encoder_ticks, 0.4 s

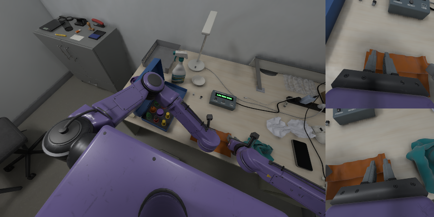R joints 98 80 36 137 -10 60 76, 407 -279 57, 64 2 -77, 3 -100 0, 22. L joints 79 -5 65 98 5 104 86, 412 -105 59, 64 2 -77, 3 -100 0, 22. Torso joints 750. Base. Head 25 62. Camera 109 27 697, 43 20 -88, 42 -91 0
3167,2960,2459,3607,1937,2730,2917,22,2947,1986,2790,3158,2110,3226,3032,22,750,0,0,2048,2331,2753

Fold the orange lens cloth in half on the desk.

3228,3059,2461,3666,2076,2758,2740,22,2963,1997,2834,3206,2163,3254,3008,22,750,0,0,2048,2331,2753
